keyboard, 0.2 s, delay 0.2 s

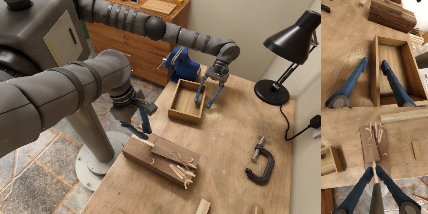R -38 516 273, 29 94 -15, -44 0 -90, 8. L 213 627 494, -38 69 -61, -90 -13 41, 45. Camera 1544, 2 80 59, 100 -3 0

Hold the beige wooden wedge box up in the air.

L> a1 f1 x40
